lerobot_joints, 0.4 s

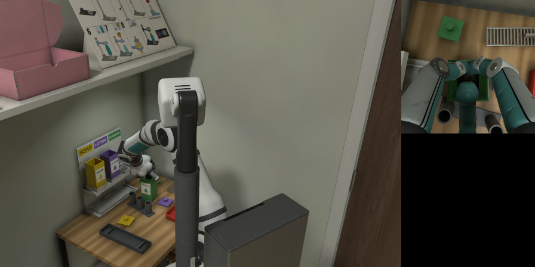R joints -4 30 96 130 -45 59, 704 -89 910, 34 -52 -79, -84 21 -50, 36, tips 0 -12 147, 12 -3 147, 26 36 147, 12 -17 93, -42 -13 147. Torso joints 568. Camera -601 530 1802, 74 -51 -43, -56 -83 2
{"j1.pos": -4.1, "j2.pos": 30.3, "j3.pos": 96.4, "j4.pos": 129.8, "j5.pos": -44.6, "j6.pos": 58.9, "grip.pos": 23, "thumb_x.pos": 0.0, "thumb_y.pos": -11.8, "thumb_z.pos": 147.0, "index_x.pos": 12.2, "index_y.pos": -3.4, "index_z.pos": 146.7, "middle_x.pos": 26.4, "middle_y.pos": 36.1, "middle_z.pos": 146.7, "ring_x.pos": 11.9, "ring_y.pos": -17.4, "ring_z.pos": 93.2, "little_x.pos": -42.4, "little_y.pos": -13.4, "little_z.pos": 146.9, "t1.pos": 567.8}

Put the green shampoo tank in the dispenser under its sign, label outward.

{"j1.pos": -4.1, "j2.pos": 30.3, "j3.pos": 96.4, "j4.pos": 129.9, "j5.pos": -44.6, "j6.pos": 59.0, "grip.pos": 17, "thumb_x.pos": 0.0, "thumb_y.pos": -12.4, "thumb_z.pos": 146.9, "index_x.pos": 11.6, "index_y.pos": -3.5, "index_z.pos": 146.5, "middle_x.pos": 18.0, "middle_y.pos": 24.6, "middle_z.pos": 146.5, "ring_x.pos": 12.3, "ring_y.pos": -17.3, "ring_z.pos": 93.5, "little_x.pos": -28.9, "little_y.pos": -9.1, "little_z.pos": 146.3, "t1.pos": 567.8}
